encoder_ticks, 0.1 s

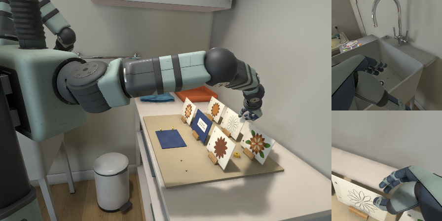R joints 117 58 37 65 24 -15 -5, 631 -479 132, 33 55 -77, 67 -71 -21, 19, tips 13 23 104, 20 55 105, 5 55 105, -8 34 56. L joints 166 12 16 144 71 -14 124, 349 396 265, 53 35 -77, 55 -83 0, 81, tips 13 10 103, 18 -89 104, 3 -89 105, -11 -90 102. Torso joints 704. Base. Camera -233 -599 472, 79 48 -38, 53 -85 4
3378,2708,2464,2791,2317,1875,1988,19,13,23,104,20,55,105,5,55,105,-8,34,56,3939,2183,2225,3685,2853,1887,3454,81,13,10,103,18,-89,104,3,-89,105,-11,-90,102,704,0,0,2048

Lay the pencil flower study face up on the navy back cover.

3361,2715,2465,2804,2300,1890,1991,12,13,27,103,19,53,104,5,53,104,-8,34,55,3939,2183,2224,3685,2853,1887,3454,81,13,10,103,18,-89,104,3,-89,105,-11,-90,102,704,0,0,2048
